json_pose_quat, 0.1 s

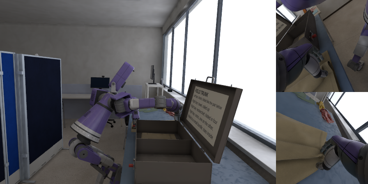R 641 -289 32, 1 0 -100, 81 58 1, 41, tips 15 18 124, 21 75 125, 4 75 126, -12 75 121. L 269 -129 35, 4 6 -100, 41 91 7, 41, tips 15 -19 124, 21 -75 125, 4 -75 125, -13 -75 122. Base. Camera -634 -1438 543, 58 81 -12, 82 -58 3
{"right": {"position": [0.641, -0.289, 0.032], "rotation": [0.004, 0.457, 0.890, 0.002], "gripper": 0.041, "thumb": [0.015, 0.018, 0.124], "index": [0.021, 0.075, 0.125], "middle": [0.004, 0.075, 0.126], "ring": [-0.012, 0.075, 0.121]}, "left": {"position": [0.269, -0.129, 0.035], "rotation": [0.016, 0.211, 0.977, 0.032], "gripper": 0.041, "thumb": [0.015, -0.019, 0.124], "index": [0.021, -0.075, 0.125], "middle": [0.004, -0.075, 0.125], "ring": [-0.013, -0.075, 0.122]}, "base": [0.000, 0.000, 0.000]}

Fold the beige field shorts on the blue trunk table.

{"right": {"position": [0.641, -0.289, 0.035], "gripper": 0.040, "thumb": [0.015, 0.018, 0.125], "index": [0.021, 0.075, 0.126], "middle": [0.004, 0.074, 0.126]}, "left": {"position": [0.269, -0.129, 0.037], "gripper": 0.040, "index": [0.021, -0.074, 0.125], "middle": [0.004, -0.074, 0.125]}}
